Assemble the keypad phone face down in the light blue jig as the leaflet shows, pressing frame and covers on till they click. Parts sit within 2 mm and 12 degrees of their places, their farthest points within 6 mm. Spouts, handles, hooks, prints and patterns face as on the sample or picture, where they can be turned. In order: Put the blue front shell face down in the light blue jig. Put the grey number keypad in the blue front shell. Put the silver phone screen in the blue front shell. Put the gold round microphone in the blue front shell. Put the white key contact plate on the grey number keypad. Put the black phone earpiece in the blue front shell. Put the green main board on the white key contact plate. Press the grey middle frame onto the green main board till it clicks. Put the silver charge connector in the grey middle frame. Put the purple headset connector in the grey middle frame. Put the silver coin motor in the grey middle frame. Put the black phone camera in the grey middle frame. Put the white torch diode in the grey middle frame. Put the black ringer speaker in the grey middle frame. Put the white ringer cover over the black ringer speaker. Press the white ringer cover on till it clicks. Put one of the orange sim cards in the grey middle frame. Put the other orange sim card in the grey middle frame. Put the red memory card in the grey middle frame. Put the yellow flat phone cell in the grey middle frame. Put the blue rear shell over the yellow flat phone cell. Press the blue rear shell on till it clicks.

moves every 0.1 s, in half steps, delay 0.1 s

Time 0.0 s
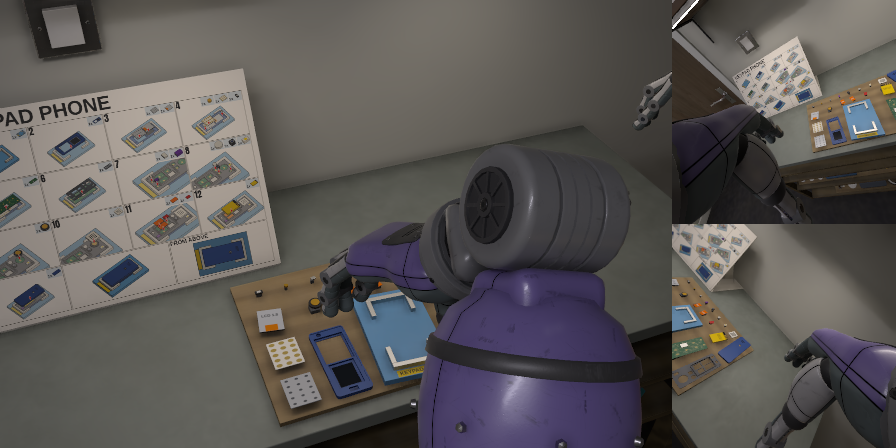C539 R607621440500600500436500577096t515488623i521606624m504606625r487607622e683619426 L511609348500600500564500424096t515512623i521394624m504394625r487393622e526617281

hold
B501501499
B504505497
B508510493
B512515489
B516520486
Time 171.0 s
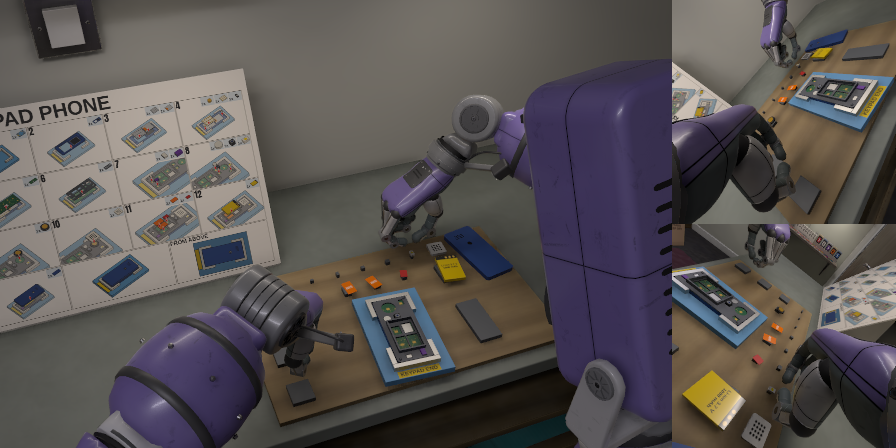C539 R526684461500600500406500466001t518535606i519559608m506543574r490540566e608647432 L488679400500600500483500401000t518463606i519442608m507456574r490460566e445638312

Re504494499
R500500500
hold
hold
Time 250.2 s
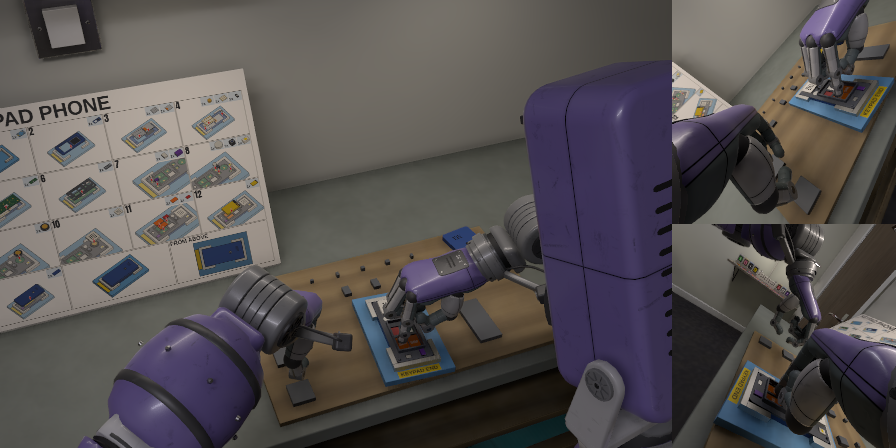C539 R521681412463593493409463481000t521544580i517548625m506544575r490540567e634649429 L488679400500600500483500401006t517468607i518438608m506456574r490460566e445640312

hold
hold
R498494501
R498484501
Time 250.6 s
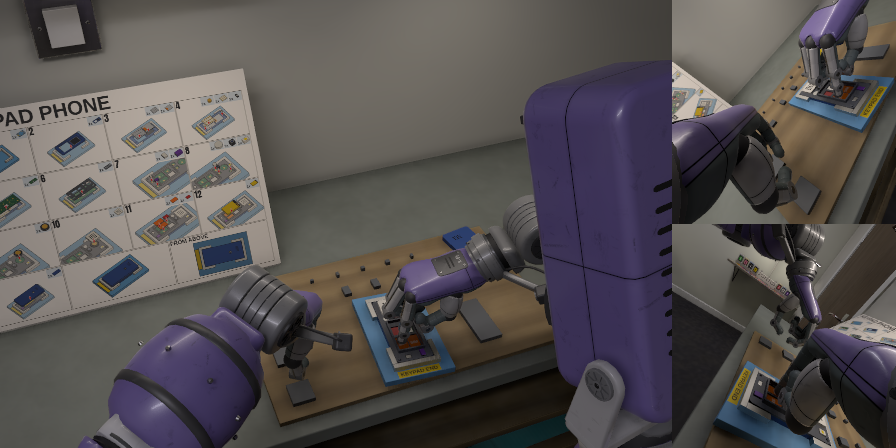C539 R521680412464593493409463481000t521544580i517548624m506544575r490540567e633649429 L488679400500600500483500401006t517468607i518438608m506456574r490460566e445640312

R500470500
R500462500e500476500
R500472500
hold
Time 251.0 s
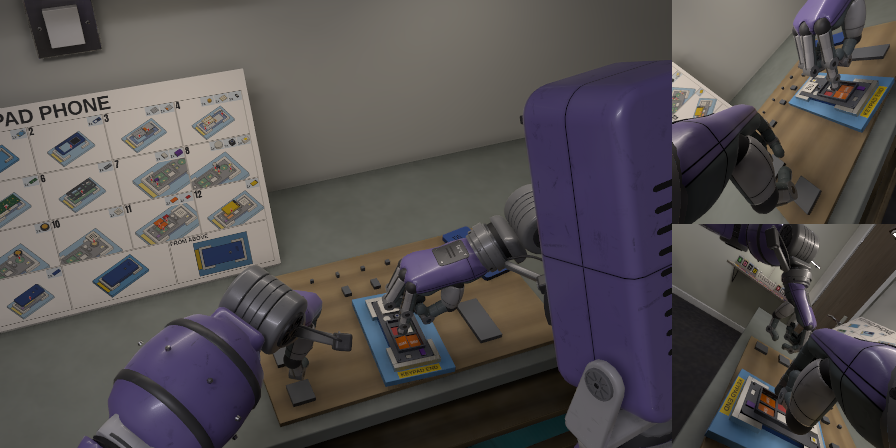C539 R521674412463593493409463481000t521544580i517548625m506544575r490540567e633645429 L488679400500600500483500401006t517468607i518438608m506456574r490460566e445640312

hold
hold
R509510504
R516518506
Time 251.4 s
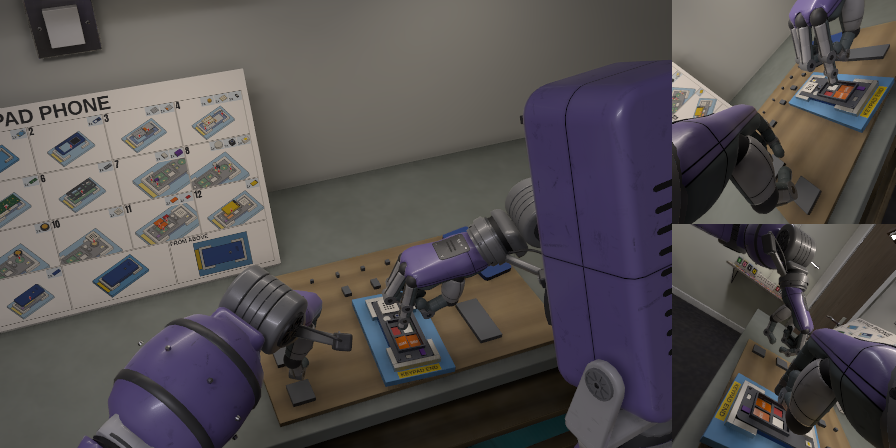C539 R521674413464593493409463481000t521544580i517548625m506544575r490540567e634646429 L487679400500600500483500401006t517468607i518438608m506456574r490460566e445640312

R512522505
R503524503
R501520502
R500514500
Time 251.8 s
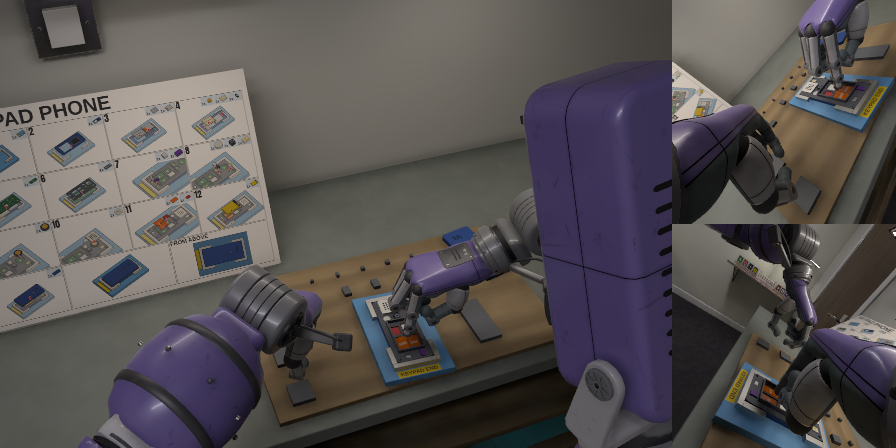C539 R523679413464593493409463481000t521544580i517548625m506544575r490540567e636648428 L487679400500600500483500401006t517468607i518438608m506456574r490460566e445640312

R500510500
R500506500
hold
R500502500
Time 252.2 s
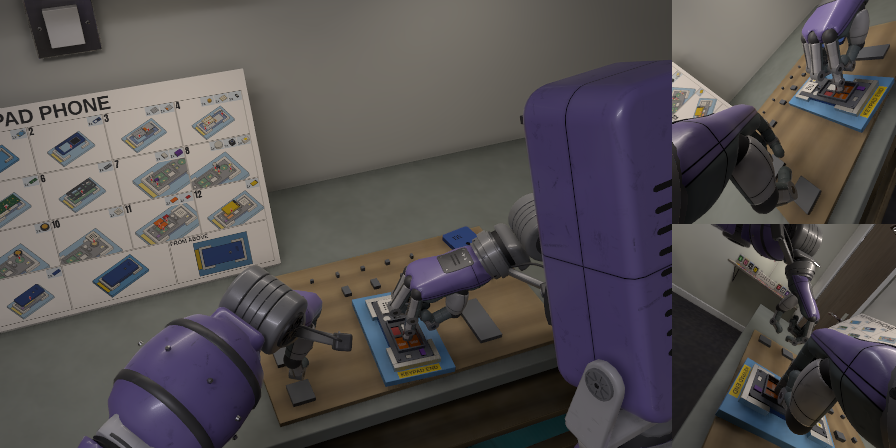C539 R523680413464593493409463481000t521544580i517548625m506544575r490540567e636649428 L488679400500600500483500401006t517468607i518438608m506456574r490460566e445640312

hold
hold
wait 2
R498502499
R496502499
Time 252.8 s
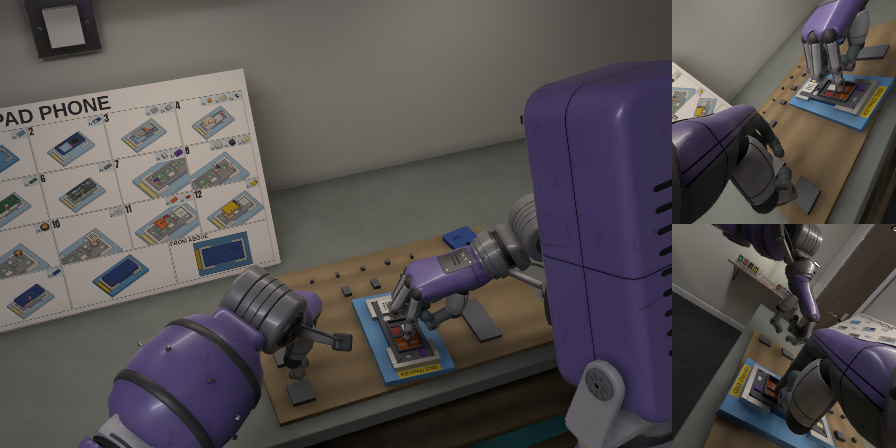C539 R523680413464593493409463481000t521544580i517548625m506544575r490540567e635649428 L488679400500600500483500401006t517468607i518438608m506456574r490460566e445640312

R496500499
R496500499
R496502499
hold
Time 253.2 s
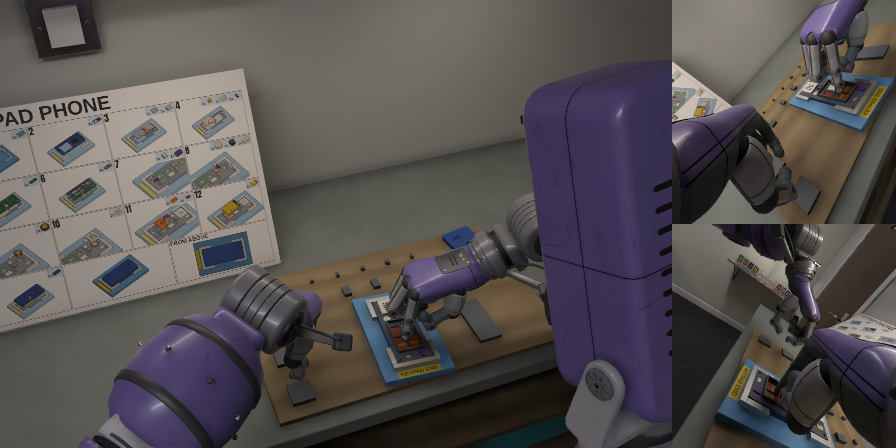C539 R522680413464593493409463481000t521544580i517547624m506544575r490540567e635649429 L488679400500600500483500401006t517468607i518438608m506456574r490460566e445640312

R498500501
R500494500
R500484500
R500470500
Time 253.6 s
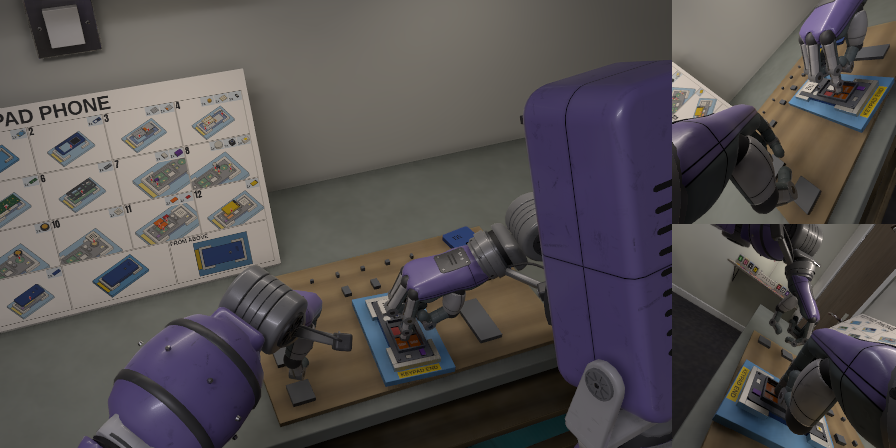C539 R522678413464593493409463481000t521544580i517548625m506544575r490540567e634649429 L488679400500600500483500401006t517468607i518438608m506456574r490460566e445640312

R500460500
R499472498
hold
hold
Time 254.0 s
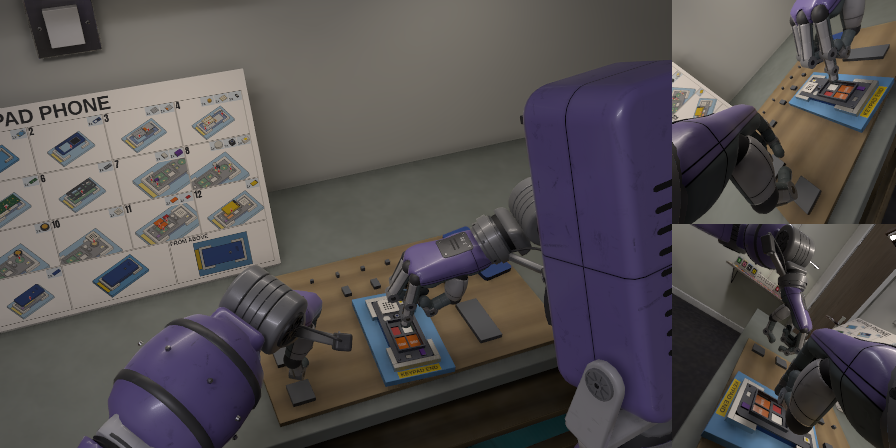C539 R522673413464593493409463481000t521544580i517548625m506544575r490540567e634646429 L488679400500600500483500401006t517468607i518438608m506456574r490460566e445640312

hold
R498500501503500487500e485476504
R496498501505500474500
R494496500507500467500
R496498499507500465500
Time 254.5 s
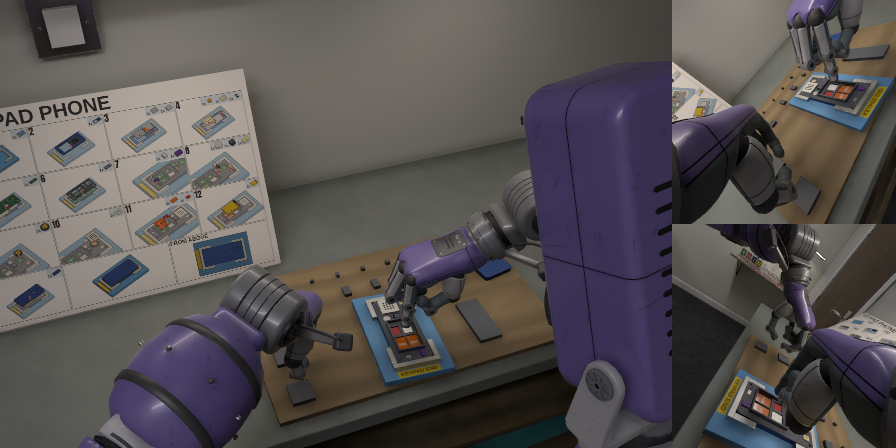C539 R521674413478598496405478480000t521544580i517548625m506544575r490540567e628640430 L487679400500600500483500401006t517468607i518438608m506456574r490460566e444640312

R496498499507500465500
R495500497507500467500
R496500499505500480500
hold
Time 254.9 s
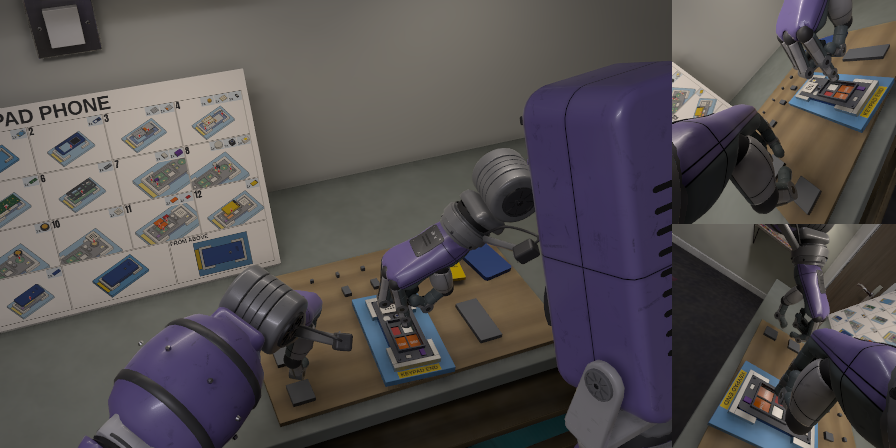C539 R521674413499600500402499479000t521544580i517548625m506544575r490540567e618633431 L487679400500600500483500401006t517468607i518438608m506456574r490460566e445640312

hold
hold
hold
Rt500500508i499509502
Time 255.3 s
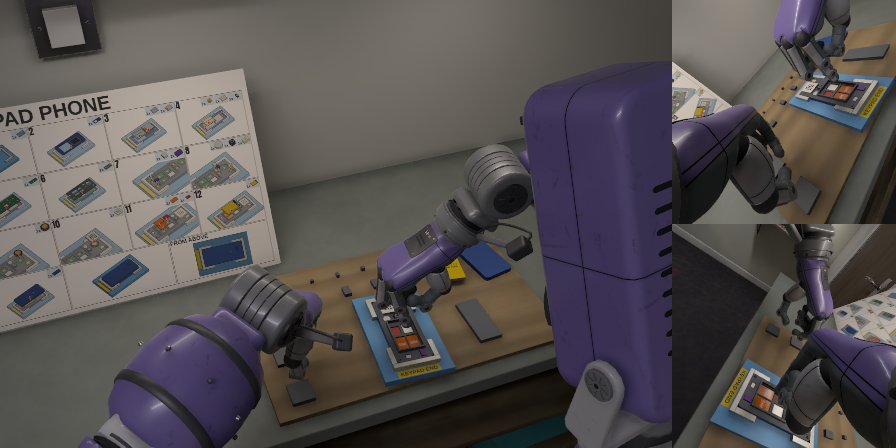C539 R521673413500600500402500479000t521544580i517548625m506544575r490540567e618633431 L488679400500600500483500401006t517468607i518438608m506456574r490460566e444640312

Rt498492529i498527504
Rt496467543i498546502
Rt495449534i499547497
Rt496454515i500532495
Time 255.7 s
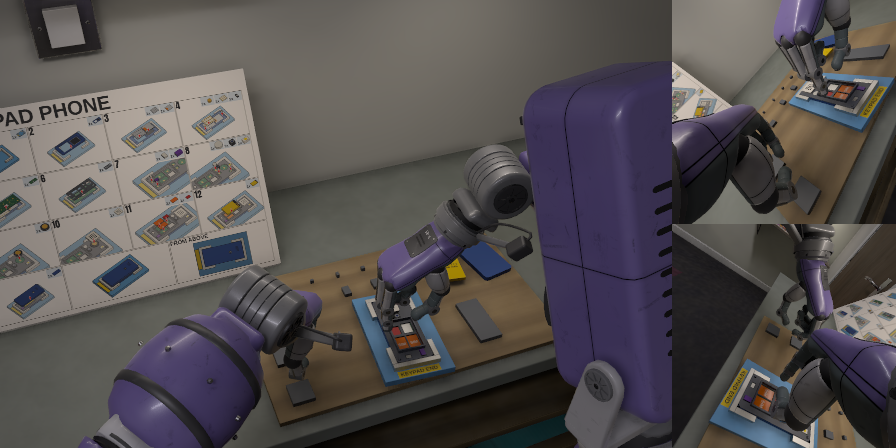C539 R521673413500600500402500479035t517517623i515591628m506544575r490540567e618633431 L488679400500600500483500401006t517468607i518438608m506456574r490460566e444640312

Rt498471500
hold
hold
hold
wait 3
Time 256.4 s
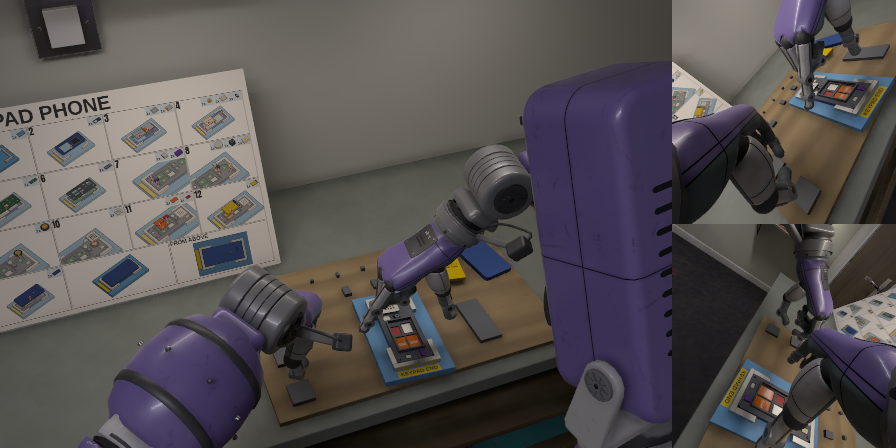C539 R521673413500600500402500479071t515488623i515605624m506544575r490540567e618633431 L488679400500600500483500401006t517468607i518438608m506456574r490460566e444640312

R504502507t500501500i500494501
R509504518t500506501i500488501
R520504536t500512501i500484497e520504499
R530506556500502500500t500514500i500486492
R539508574500504500500t500512495i501487484
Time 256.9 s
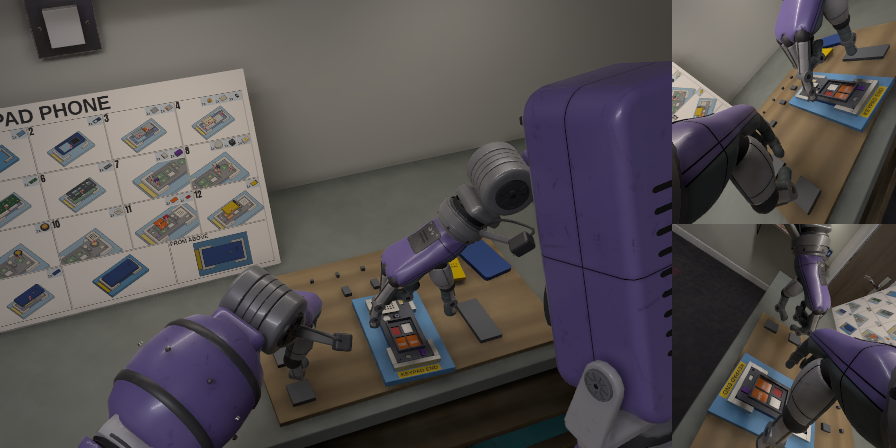C539 R525674420500600500402500480051t515500624i515587621m506544575r490540567e622635430 L488679400500600500483500401006t517468607i518438608m506456574r490460566e444640312

R544510585t500511489i501488486
R547508589500502500500t500512483i501489491
R547504589502504499500t500510486i500496497e529508494
R542500578t501511492i501496500
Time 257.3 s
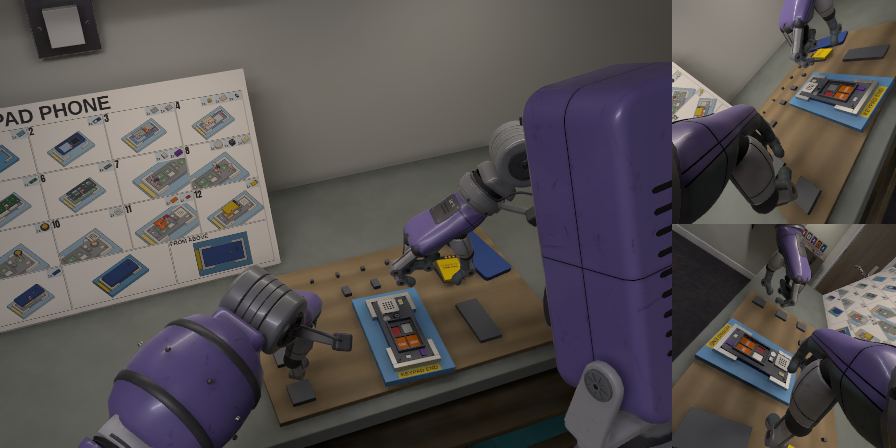C539 R534676436500600500402500482031t516513611i516574608m506544575r490540567e630639430 L488679400500600500483500401006t517468607i518438608m506456574r490460566e445640312

R535500565t500502500i501497499m500500499r500500499
R524506543t501510498i502487496m500500497r500500497
R513504525500502500500t501503499i500499500m500499500r500500499
R507510511t501507497i501495499m500500499
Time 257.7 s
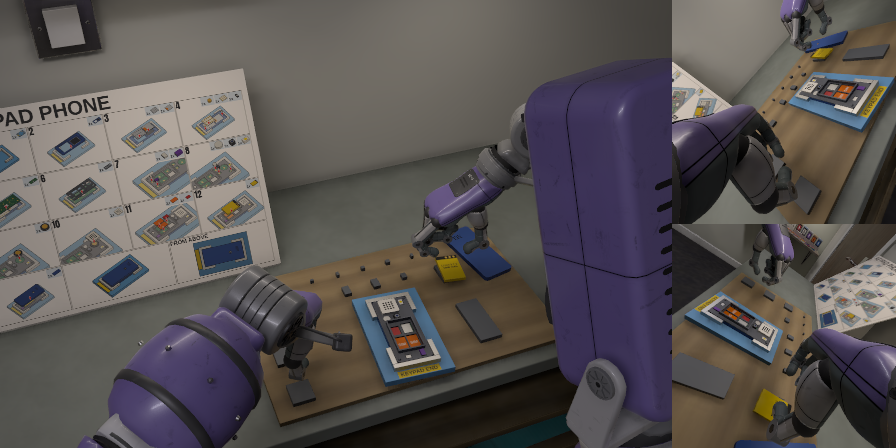C539 R541676448500600500402500483017t516522607i518566605m506544573r490540565e632640429 L488679400500600500483500401006t517468607i518438608m506456574r490460566e445640312

R501518504t500499500i499506502m500500501r500500502
R500522500r500500501
R500522500m500500501
R500520500
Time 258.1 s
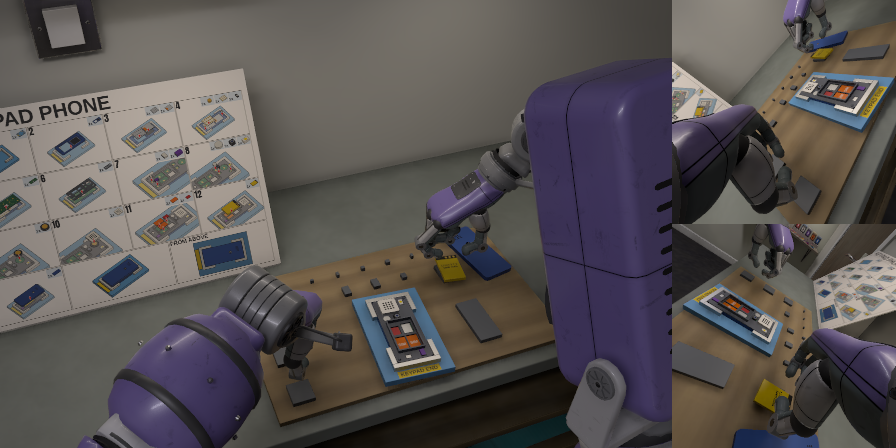C539 R541680449500600500401500483018t517524606i517571607m506544574r490540566e632642429 L488679400500600500483500401006t517468607i518438608m506456574r490460566e445640312

R500520500
R500516500
R500510500
hold
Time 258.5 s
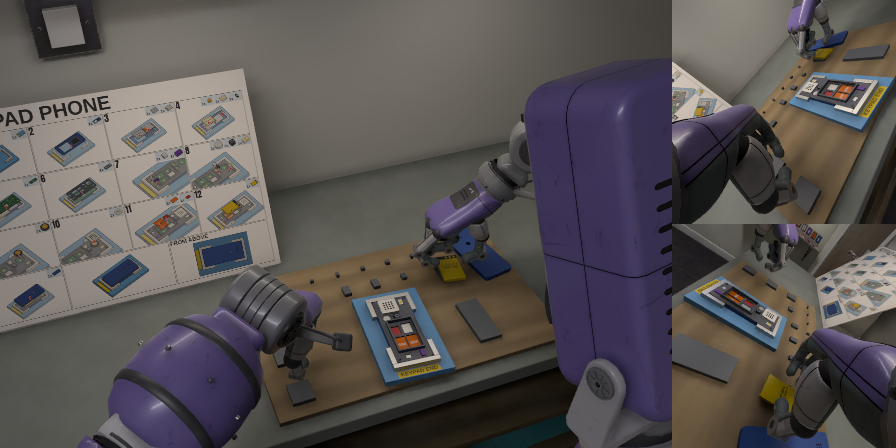C539 R541684449500600500401500483019t517523606i517571607m506544574r490540566e632644429 L488679400500600500483500401006t517468607i518438608m506456574r490460566e445640312

hold
R500500500
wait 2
R501504502
R502508501
R502510501
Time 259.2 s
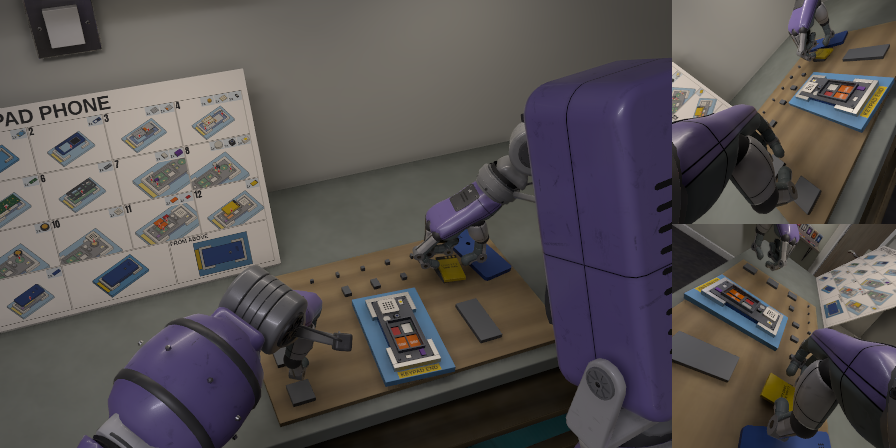C539 R541685450500600500401500483019t517523606i517571607m506544574r490540566e633644429 L488679400500600500483500401006t517468607i518438608m506456574r490460566e445640312

R502510501
R501508502
hold
hold
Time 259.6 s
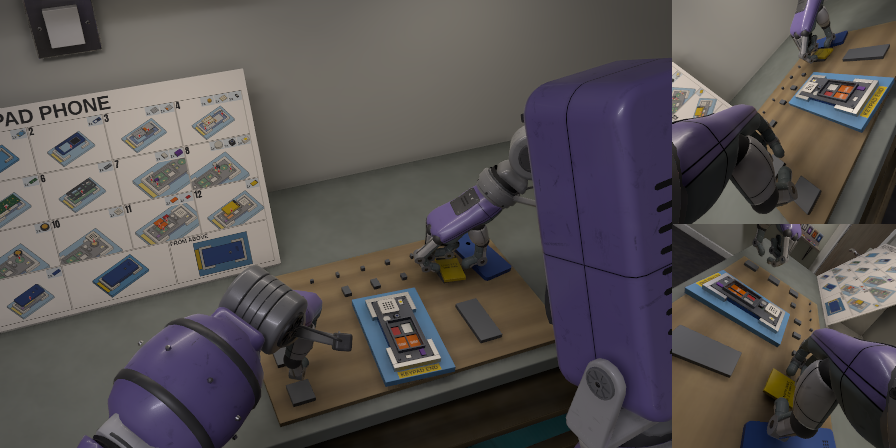C539 R542686450500600500401500483019t517523606i517571607m506544574r490540566e633645429 L488679400500600500483500401006t517468607i518438608m506456574r490460566e445640312

R500500500t500502500i500498500
Rt501504500i501495500
Rt501504500
Ri500495500
Rt500501499i500499499
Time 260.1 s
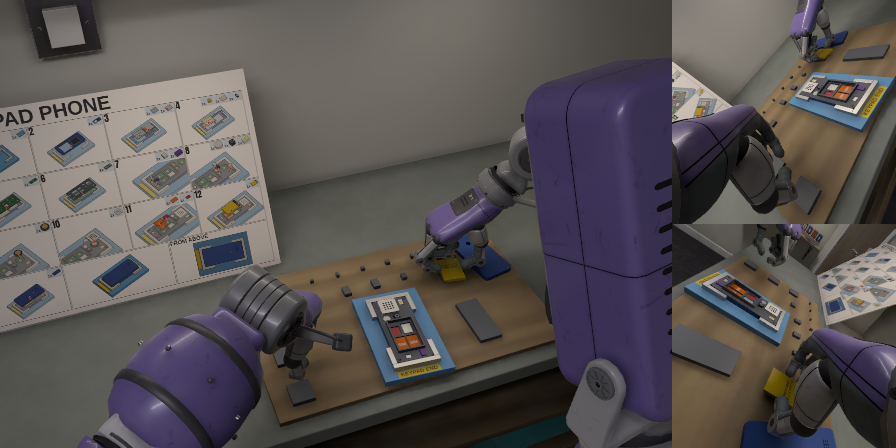C539 R542686450500600500401500483016t517525607i517568608m506544574r490540566e633645429 L488679400500600500483500401006t517468607i518438608m506456574r490460566e445640312

Rt500503498i500497498m500500497r500500497
Rt500505498i501496498
Rm500500497r500500497
Rt500505499i501494499m500500497r500500497
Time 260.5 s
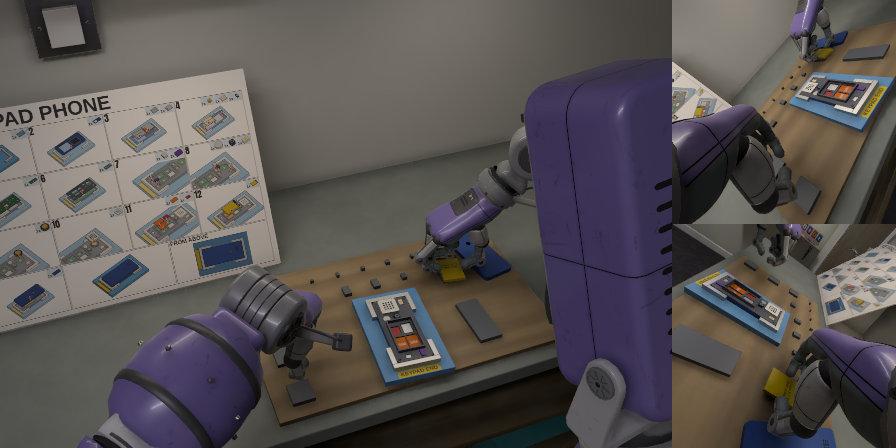C539 R542686450500600500401500483016t517525606i517569607m506544572r490540563e633645429 L488679400500600500483500401006t517468607i518438608m506456574r490460566e445640312

Ri501494498m500500497
Rm500500497r500500497
hold
R500498500m500500497r500501497
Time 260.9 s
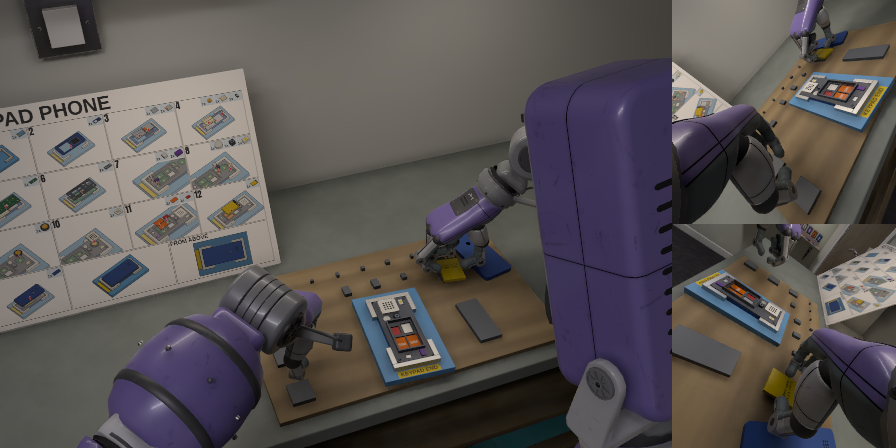C539 R542686450500600500401500483016t517525606i517568608m506544568r490541560e633645429 L488679400500600500483500401006t517468607i518438608m506456574r490460566e445640312

R500492500
R500482500500498500500
R499474498m500500497r500501498e498482501
R495470491
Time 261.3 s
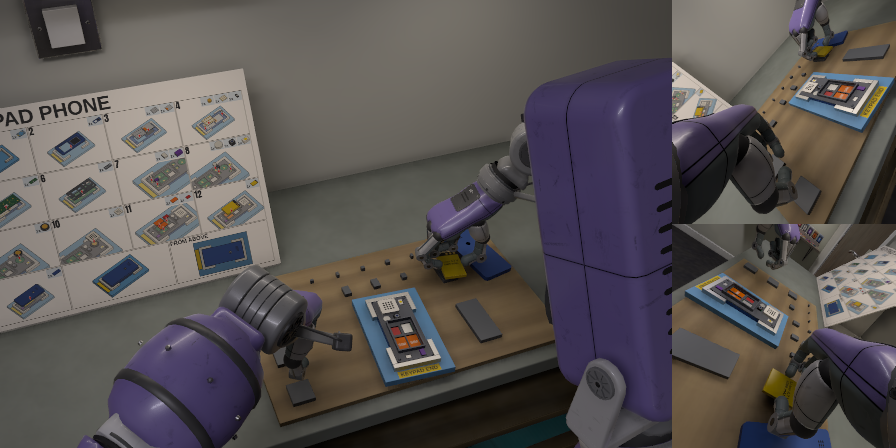C539 R542683450500600500402500483016t517525607i517568608m506544565r490542557e633643429 L488679400500600500483500401006t517468607i518438608m506456574r490460566e445640312

R489470482
R480476464500498500500m500501499r500501499
R471484446500496500500
R459492428500494500500
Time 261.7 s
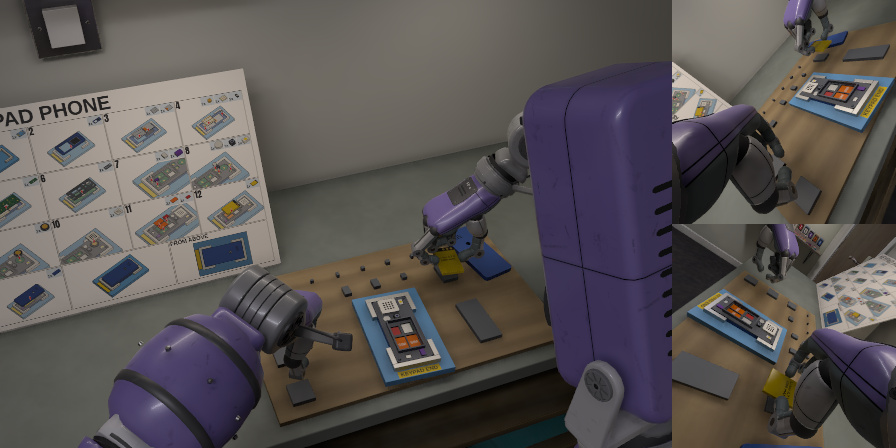C539 R537678441500600500402500481016t517525607i517568608m506545563r490543556e631640430 L488679400500600500483500401006t517468607i518438608m506456574r490460566e444640312

R452496418500494500500e474486505
R451500412500494500500e466482505
R454502415500494500500e460482505
R456504423
